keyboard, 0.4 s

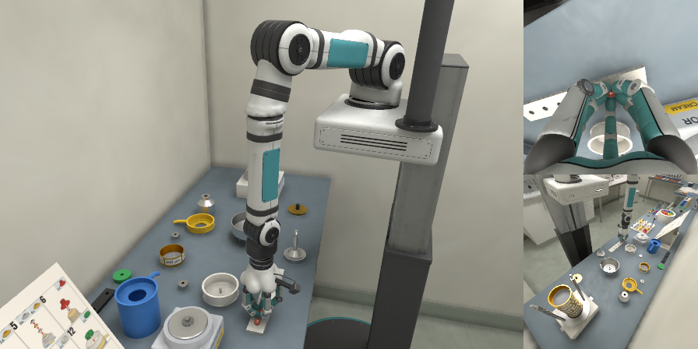R 5 721 742, 0 100 0, -100 0 -2, 13, tips 0 -14 147, 15 -4 147, 9 12 147, -8 11 147, -13 -4 147. Base. Camera 749, 0 41 91, 100 -1 0

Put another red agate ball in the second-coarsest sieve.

> r22 w2 x13 thumb 0 -1 0 index 1 0 1 middle 1 1 1 ring -1 1 0
